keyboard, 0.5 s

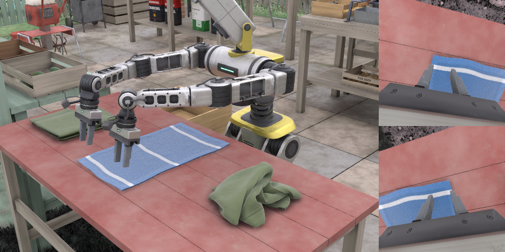R -398 722 1544, -16 97 -16, -65 1 76, 41. L -245 719 1366, -17 97 -16, -65 1 76, 41. Base. Camera 1609, -1 40 92, 100 3 0

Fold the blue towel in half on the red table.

R> a11 f41 s10 k2 j2 L> a8 f40 s11 k2 j2
